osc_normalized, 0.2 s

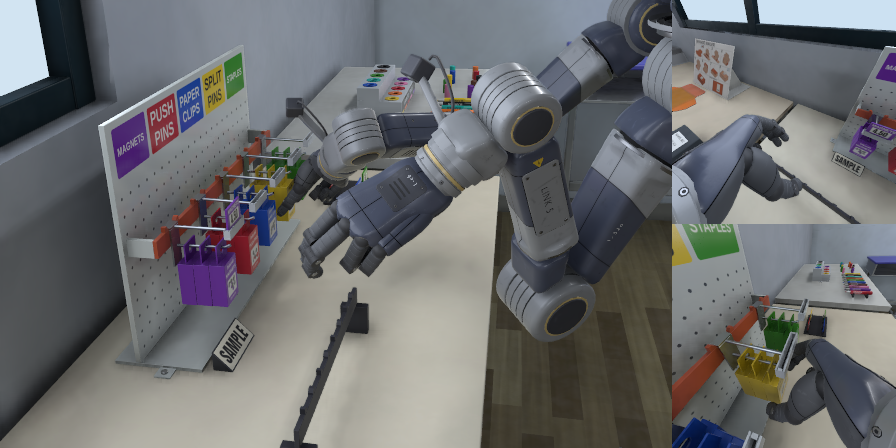R 639 -56 910, 63 1 -77, 1 -100 -1, 59, tips 15 10 124, 24 84 126, 6 83 126, -10 41 64, -21 39 59. L 452 370 1032, 45 -35 -82, -62 -79 0, 59, tips 15 -10 124, 24 -84 125, 6 -84 126, -10 -40 66, -22 -39 59. Base. Camera 283 1089 1388, 22 -89 -40, -97 -22 -3

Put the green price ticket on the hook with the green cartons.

[-0.167, 0.000, 0.031, 0.000, 0.000, 0.000, -0.23, 0.000, 0.000, 0.000, 0.000, 0.000, 0.000, 0.000, 0.000, 0.000, 0.000, -0.001, 0.009, -0.001, -0.001, 0.006, 0.000, 0.000, 0.000, 0.000, 0.000, 0.000, -0.22, 0.000, 0.000, 0.000, 0.000, 0.000, 0.000, 0.000, 0.000, 0.000, 0.000, 0.000, 0.000, 0.000, 0.000, 0.000, 0.000, 0.000, 0.000]
